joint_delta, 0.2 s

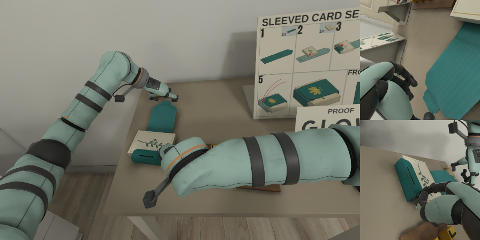R joints 105 18 -81 105 70 -80 99, 421 179 28, 4 5 -100, 72 69 6, 0, tips 28 66 80, 24 92 102, 5 34 54. L joints 57 53 -12 79 110 -93 -43, 652 298 46, 39 6 -92, -15 99 0, 31, tips 12 -9 91, 13 -69 91, 5 -36 61. Torso joints 132. Base. Head 22 30. Camera 225 35 439, 63 32 -70, 36 -93 -10

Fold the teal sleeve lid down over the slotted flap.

R501498498496506499497500t500499501i499497501m500500500 L501505493508485508537500t501500499i500500500m500500501 B500500500
